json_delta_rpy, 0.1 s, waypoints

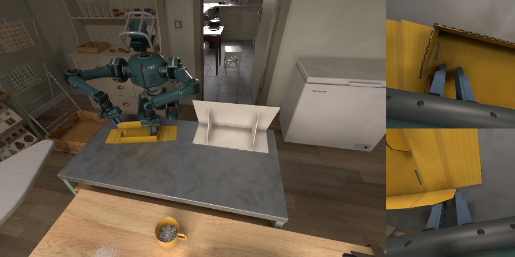R 454 -109 867, -3 23 -97, 11 -97 -23, 18. L 517 134 854, 1 0 -100, 11 -99 0, 18. Base. Camera 1360 479 1595, -77 -9 -63, -9 100 -4

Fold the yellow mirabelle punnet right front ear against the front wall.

{"right": {"position": {"x": 38.1, "y": 21.3, "z": -0.6}, "rotation": {"roll": -0.4, "pitch": -0.3, "yaw": -0.2}}, "left": {"position": {"x": 0.3, "y": -0.5, "z": -6.6}, "rotation": {"roll": -0.7, "pitch": 0.2, "yaw": 0.0}}, "base": {"forward": 0.0, "left": 0.2, "turn_left": 0.1}}
